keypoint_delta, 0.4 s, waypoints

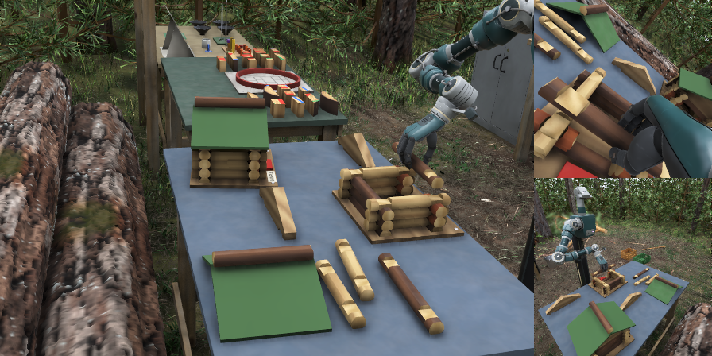R 445 633 1567, 0 100 0, -97 0 -23, 28, tips 16 25 124, 21 68 125, 4 68 125, -12 67 122, -28 64 109. Base. Camera 789, 2 41 91, 100 -4 0

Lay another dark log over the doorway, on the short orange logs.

R513523502487499497516499503t498521494i500488497m501494498r500496499l500500500
